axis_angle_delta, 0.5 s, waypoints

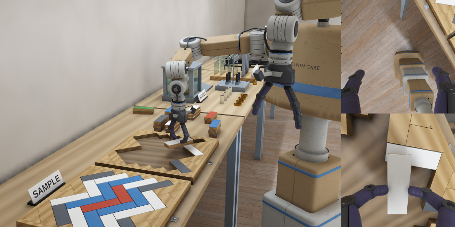R 380 -375 68, -1 0 -100, 4 100 0, 32, tips 0 -25 130, 0 24 131. L 442 167 330, 0 0 -100, 0 -100 0, 126, tips 0 75 146, 0 -74 147. Base. Camera 1218 794 638, -54 -79 -30, -82 57 -1

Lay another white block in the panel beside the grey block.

right position: 3.2 5.6 -1.5; rotation: 0.00 -0.04 -1.00 7.5; gripper: 1.8; thumb: 0.0 0.8 -0.4; index: 0.0 -1.4 -0.6
left position: 0.0 0.0 0.0; rotation: -0.89 -0.46 -0.06 0.1
base: -0.1 0.0 0.0
